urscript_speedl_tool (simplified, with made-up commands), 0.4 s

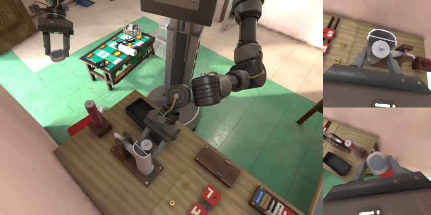R -392 460 589, -6 74 -67, -100 0 9, 61. L -31 583 255, -47 71 -53, -75 0 67, 56. Base. Camera 736, 2 81 59, 100 -2 0

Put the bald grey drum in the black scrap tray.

right: speedl(in_tool([0.000, 0.000, 0.000, 0.00, 0.00, 0.00]), a=5)
right: rq_move(139)
left: speedl(in_tool([0.002, 0.000, 0.000, 0.00, 0.00, 0.00]), a=5)
left: rq_move(193)
set_base([0.000, 0.000, 0.000])
